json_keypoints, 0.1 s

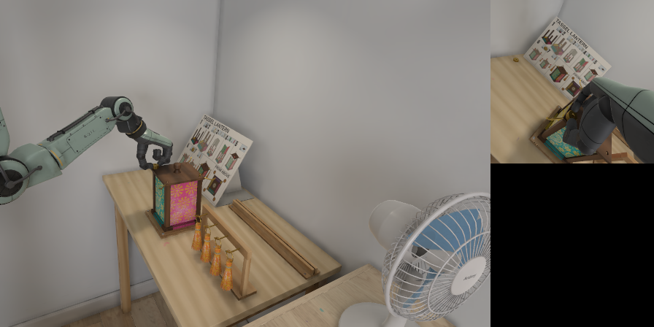R 458 308 192, 4 2 -100, 92 39 5, 7, tips 22 38 128, 24 75 130, 8 54 75, -14 52 67. Base. Camera 340 -715 660, 37 84 -39, 93 -36 10
{"arm": {"points": [453.2, 305.2, 312.0, 445.4, 302.7, 191.5, 470.6, 313.4, 192.8], "thumb": [21.8, 38.0, 128.1], "index": [24.3, 74.6, 130.1], "middle": [8.4, 54.4, 75.4], "ring": [-13.5, 51.6, 67.1]}, "base": [0.0, 0.0, 0.000]}

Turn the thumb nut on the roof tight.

{"arm": {"points": [452.2, 307.3, 311.1, 447.4, 306.9, 190.7, 467.3, 309.5, 191.6], "thumb": [22.9, 42.5, 126.7], "index": [24.5, 70.2, 128.4], "middle": [8.4, 54.5, 75.1], "ring": [-13.5, 51.7, 66.9]}}
